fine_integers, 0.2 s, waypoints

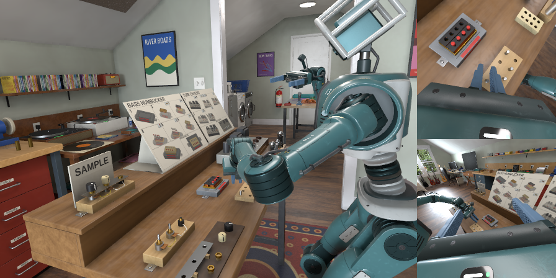R 314 -231 414, 64 75 -13, 76 -63 13, 110. L 427 79 69, 27 -55 -79, -90 -44 0, 16. Base. Camera 127 990 458, 40 -89 -23, -92 -40 -5
31374,-23072,41396,-18118,-9828,-16881,11000,42719,7852,6919,22743,-14227,7877,1588,0,0,0

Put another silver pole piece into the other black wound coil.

31402,-23086,41380,-18130,-9822,-16880,11000,41161,8904,4923,22730,-14303,7808,1588,-11,-14,1
